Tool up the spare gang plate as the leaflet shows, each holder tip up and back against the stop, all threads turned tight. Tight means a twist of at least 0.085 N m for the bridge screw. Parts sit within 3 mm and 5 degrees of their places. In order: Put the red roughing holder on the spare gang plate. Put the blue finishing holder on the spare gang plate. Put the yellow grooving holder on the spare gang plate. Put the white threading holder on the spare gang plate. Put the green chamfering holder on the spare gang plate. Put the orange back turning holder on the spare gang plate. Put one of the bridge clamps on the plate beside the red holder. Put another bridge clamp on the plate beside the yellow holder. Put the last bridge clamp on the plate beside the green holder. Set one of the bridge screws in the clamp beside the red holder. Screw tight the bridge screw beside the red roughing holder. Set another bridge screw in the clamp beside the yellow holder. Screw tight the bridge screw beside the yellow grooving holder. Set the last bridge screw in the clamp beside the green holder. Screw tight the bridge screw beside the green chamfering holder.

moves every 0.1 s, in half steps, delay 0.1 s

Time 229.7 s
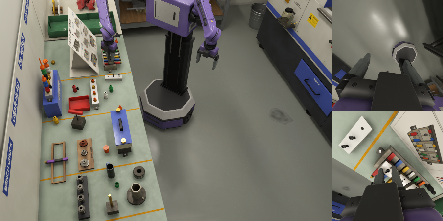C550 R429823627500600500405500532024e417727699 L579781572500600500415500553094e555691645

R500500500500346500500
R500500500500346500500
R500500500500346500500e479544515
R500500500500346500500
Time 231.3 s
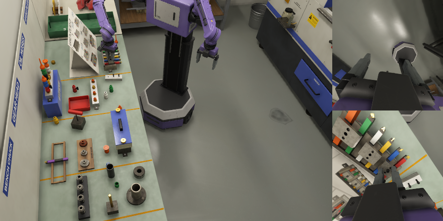C550 R429823627500600500594500466024e408749705 L579781572500600500415500553094e555692645

hold
hold
R500500500500548500476e500498500
R500500500500596500500
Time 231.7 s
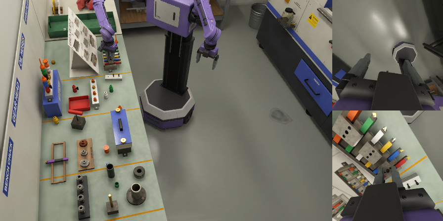C550 R429823627500600501594500467024e408749705 L579781572500600500415500553094e555692645

R500500500500634500500
R500500500500650500500e506472494
R500500500501654502500
R500500500501656502500e508472493
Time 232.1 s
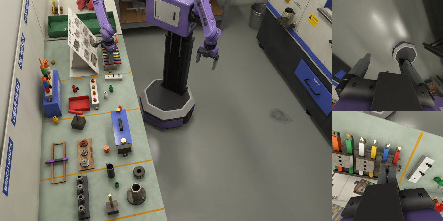C550 R429823627501600500552500414008e408746705 L579781573500600500415500553094e555691645

R500500500501656502500
R502500499500656500500
R502500499500656500500e513464490
R502500499500656500500
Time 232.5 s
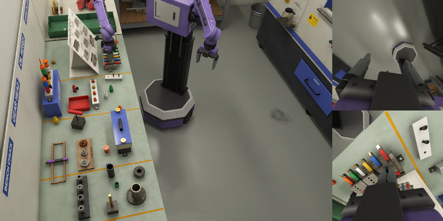C550 R429824627500600500469500405008e410741704 L579781573500600500415500553094e555691645

R502500499500656500500e516464488
R502498499500658500500
R502498499500658500500e521460485
R500498500500658500500
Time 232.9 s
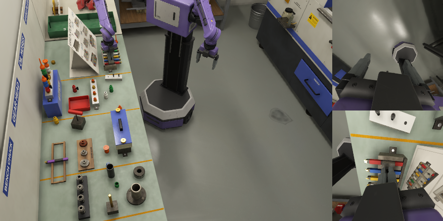C550 R429824627500600500408500461008e412735702 L578781573500600500415500553094e555692645

R500500500500496500500
R500500500500446500500
hold
hold
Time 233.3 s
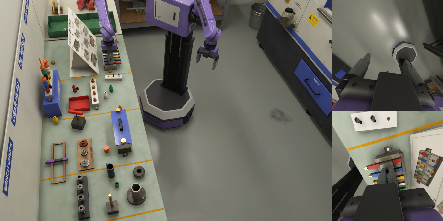C550 R429824627500600500402500478008e414732701 L579781572500600500415500553094e555692645

hold
R500498500500466500516
R500498500500440500500e489520509
R500500500500418500500
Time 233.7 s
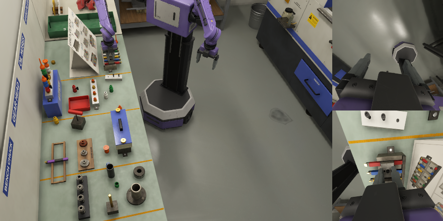C550 R429823627500600500407500463024e413733701 L579781572500600500415500553094e555692645

R498502501500414500500
R500502500500434500500
hold
hold
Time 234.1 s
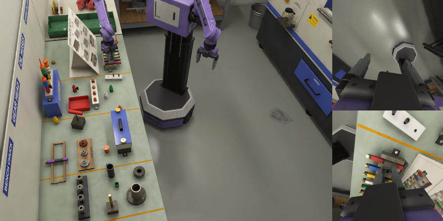C550 R429824627500600500430500428024e412737702 L578781573500600500415500553094e555692645

hold
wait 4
R500502500
hold
hold
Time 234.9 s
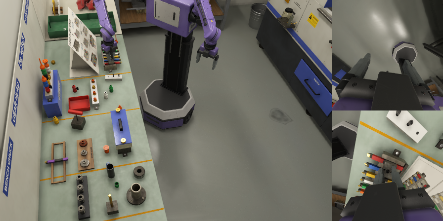C550 R429824627500600500433500426024e411737703 L579781572500600500415500553094e555692645

hold
R501500502
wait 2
R500500500500548500476e503492498
R500500500500598500500
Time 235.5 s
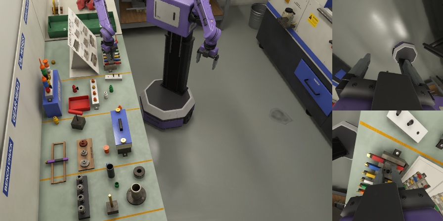C550 R429824627500600500433500426024e411737703 L579781572500600500415500553094e555692645

R500500500500638500500e516468488
R500500500500652500500
R501500502500658500500e525458483
R501498502500654500500
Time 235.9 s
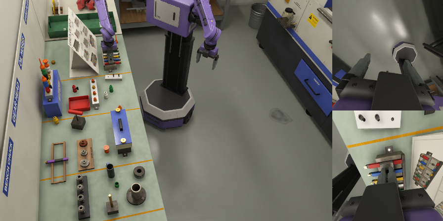C550 R429824627500600500401500487009e413733701 L579781572500600500415500553094e555692645

R500500500500480500500
hold
hold
hold
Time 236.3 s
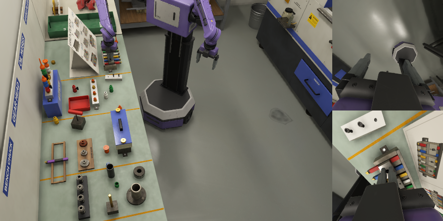C550 R429824627500600500400500502009e415730700 L579781572500600500415500553094e555692645

hold
R500470500500496500515e497494511
R501438497500498500500e501480518
R501402495500498500500e507464524
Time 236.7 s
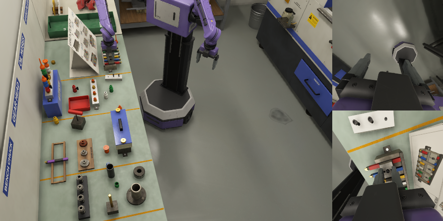C550 R429822627500600500401500490024e414731701 L579781572500600500415500553094e555692645

R505384488500490500500e513460518
R507380473500460500500e514470504
R510388454500426500500e516484484
R516410433500400500500e519502457
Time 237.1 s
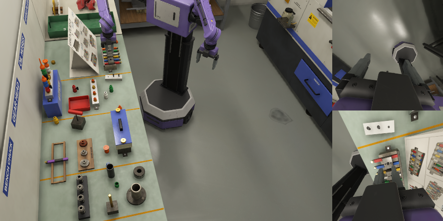C550 R430805624500600500402500479024e416726704 L579781573500600500415500553094e555692645

R521436416500386500500e523518433
R524470403500382500500e529534416
R526500397500380500500e533550406
R524534403500380500500e533566409
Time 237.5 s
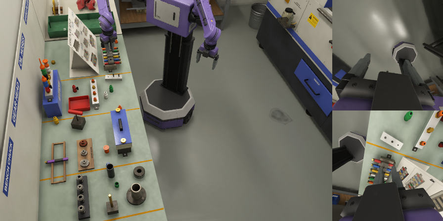C550 R433795611500600500432500427024e419727695 L579781573500600500415500553094e555692645

R521564416500382500500e529580418
R515594435498392501500
R510612454497406499500
R505610474497436499500
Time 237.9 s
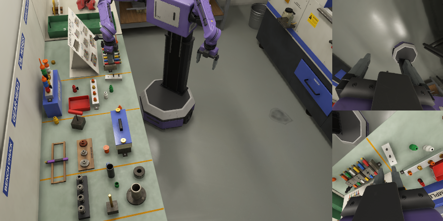C550 R436804598500600501488501401024e424738681 L579781572500600500415500553094e555692645

R503592489
R500562496498486501500
hold
hold
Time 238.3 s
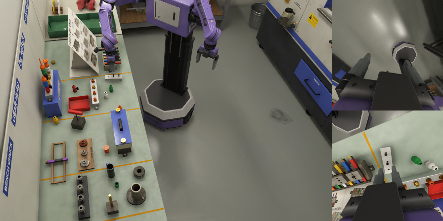C550 R436818596501600500510500400024e425748677 L579781572500600500415500553094e555692645

hold
hold
R501500502
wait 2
R500500500
hold
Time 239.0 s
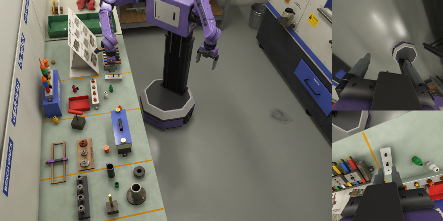C550 R436819596500600500510500401024e425748677 L579781572500600500415500553094e555692645

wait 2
R500526500500498500500
R501550502500496500500
R501566502e500538496
R500562500500496500500
R500544500
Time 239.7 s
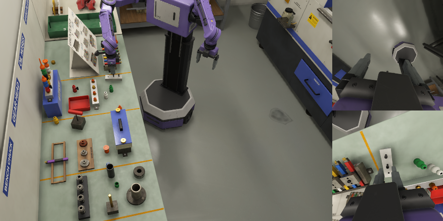C550 R437825596500600500512500401024e425751677 L579781573500600500415500553094e555692645

hold
hold
hold
hold
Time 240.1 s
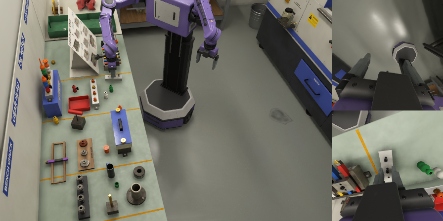C550 R437830596500600500513500401024e425754676 L579781572500600500415500553094e555691645

hold
R500500500500500500476
hold
hold
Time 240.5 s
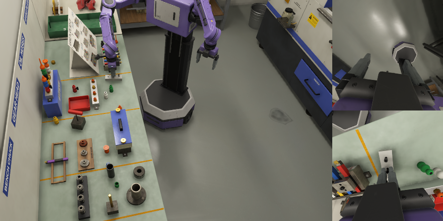C550 R437830596500600500513500401009e425754676 L579781572500600500415500553094e555691645

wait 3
R500466500
R500430500
R500390500500492500500
R499368503500480500500e496444514
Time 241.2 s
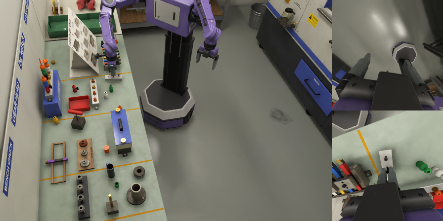C550 R437826596500600500513500401009e425752677 L578781572500600500415500553094e555691645

R497356511500452500500e492446521
R494356522500422500500e485452530
R489368544500400500500e471462545
R486386566500386500500
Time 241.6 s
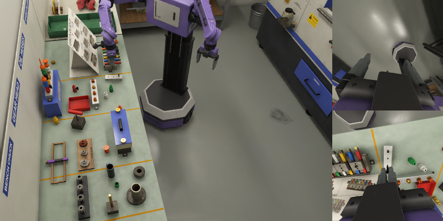C550 R436805597500600499533499406009e424743680 L579781572500600500415500553094e555692645

R478412594501382502500
R473436616501382502500
R468466632503386501500e433516616
R466490640502390499500
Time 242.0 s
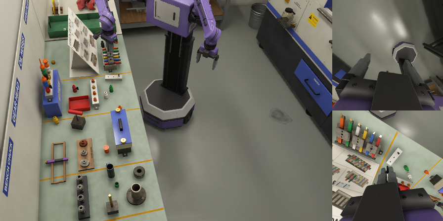C550 R433789609500600499582500443009e416739692 L579781572500600500415500553094e555692645

R465518639502390499500
R467542630503386501500
R474572610503382501500
R482594587503386501500e478574582
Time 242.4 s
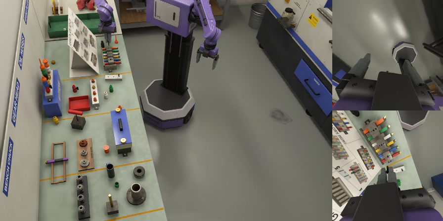C550 R428789631500600499600500500009e407745712 L578781573500600500415500553094e555692645

R489602557502416499500
R493594532502452499500
R496564514
R500536504
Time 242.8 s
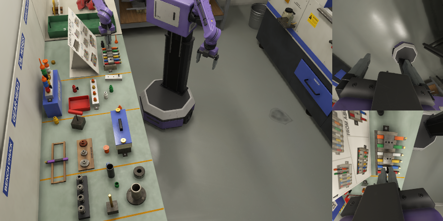C550 R426804642500600500587500549009e404755723 L579781573500600500415500553094e555691645

hold
hold
hold
hold
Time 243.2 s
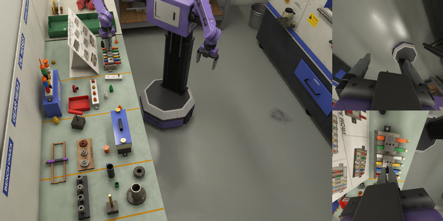C550 R426809642500600500586500551009e404757723 L579781573500600500415500553094e555691645

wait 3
R500514500500498500500
R500528500
R501538502
R501536502500498500500
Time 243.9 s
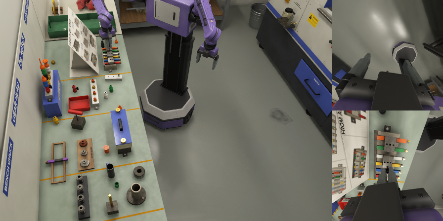C550 R426810642500600500586500552009e404758723 L579781573500600500415500553094e555691645

R501524502
hold
R500504500
hold
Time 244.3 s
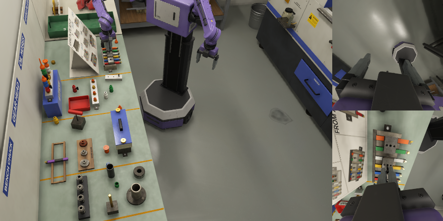C550 R426815643500600500585500552009e404759724 L579781572500600500415500553094e555691645

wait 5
R500502500
R500506500
R500512500
R500514500
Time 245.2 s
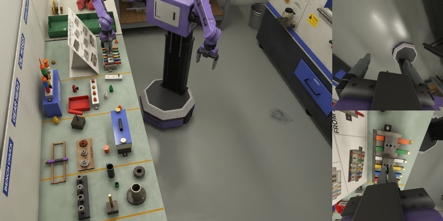C550 R426815642500600500585500552009e404760724 L579781572500600500415500553094e555691645

R500516500
R500516500
R501516502
R500514500
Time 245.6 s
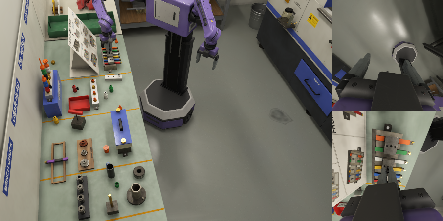C550 R426818642500600500585500552009e404760723 L579781572500600500415500553094e555691645

R500514500
R500514500
R500516500
R500516500
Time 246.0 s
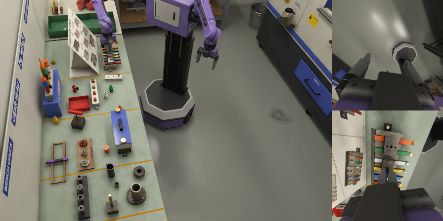C550 R426820643500600500585500552009e404761723 L579781572500600500415500553094e555691645

R500514500
R500510500
hold
hold
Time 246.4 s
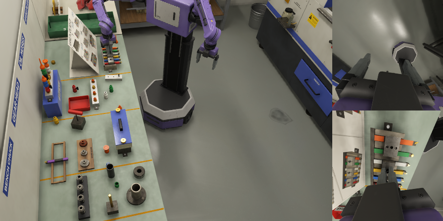C550 R426822643500600500585500553009e404762723 L579781572500600500415500553094e555691645

hold
R500500500500502500510
R500500500500502500507
hold
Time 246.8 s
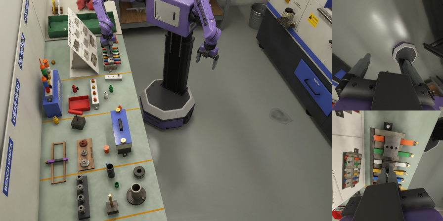C550 R426823642500600500585500552019e404762723 L579781572500600500415500553094e555691645

hold
hold
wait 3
R500500500500548500484e500502500
R500500500500598500500
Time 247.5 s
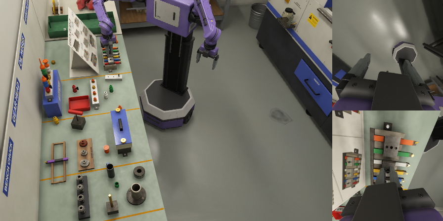C550 R426823642500600500586500551014e404762723 L579781572500600500415500553094e555691645

R500500500501640502500
R500500500501656502500e499484498
R500500500501660502500
R500500500500662500500e501486497
